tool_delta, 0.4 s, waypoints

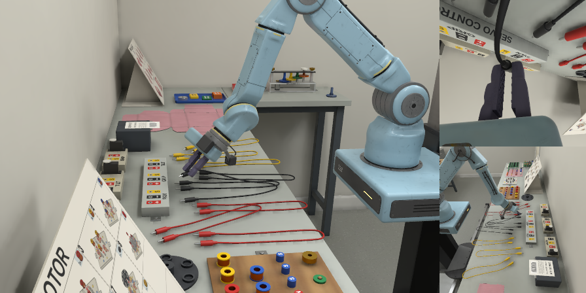R -62 438 1062, -63 74 -23, 66 36 -66, 10. Base. Camera 511, 1 33 94, 100 -2 0

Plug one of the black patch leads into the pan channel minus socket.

R465484475501489408490 B500501500
